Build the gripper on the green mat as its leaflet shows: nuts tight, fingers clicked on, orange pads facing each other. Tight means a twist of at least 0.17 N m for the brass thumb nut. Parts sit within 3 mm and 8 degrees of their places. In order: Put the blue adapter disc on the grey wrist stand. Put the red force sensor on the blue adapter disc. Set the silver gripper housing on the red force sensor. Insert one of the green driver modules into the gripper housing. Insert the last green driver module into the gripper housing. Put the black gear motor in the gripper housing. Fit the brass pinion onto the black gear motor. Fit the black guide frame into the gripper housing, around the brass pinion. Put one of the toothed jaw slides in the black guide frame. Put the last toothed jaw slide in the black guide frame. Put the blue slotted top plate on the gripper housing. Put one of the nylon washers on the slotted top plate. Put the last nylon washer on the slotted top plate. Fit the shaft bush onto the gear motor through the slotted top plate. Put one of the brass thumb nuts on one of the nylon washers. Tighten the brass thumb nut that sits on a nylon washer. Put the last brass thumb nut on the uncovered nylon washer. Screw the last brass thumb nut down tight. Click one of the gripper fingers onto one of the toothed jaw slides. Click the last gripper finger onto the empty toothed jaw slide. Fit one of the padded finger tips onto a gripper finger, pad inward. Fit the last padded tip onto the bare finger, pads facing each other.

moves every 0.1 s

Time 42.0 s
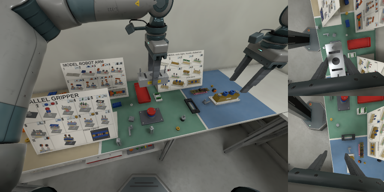C546 R608577344500600500504500600074e657542281 L510573349501600500479500598058e426511335 E500546

hold
hold
hold
hold
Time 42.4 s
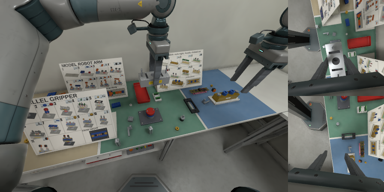C546 R609579344499600500504500600074e655542280 L510573349499600500479500598058e426511335 E500546

hold
hold
hold
hold
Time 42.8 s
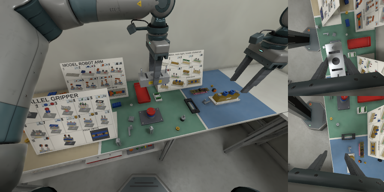C546 R609578344500600500504500600074e656542280 L511573349500600500479500598058e427511335 E500546

hold
L499513498
L498530499
L498553499
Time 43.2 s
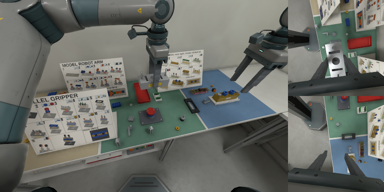C546 R609578344500600500504500600074e656542280 L511576349500600501479499598058e426513336 E500546

L498568499
L499578499
L499581498
L499577498e503545511
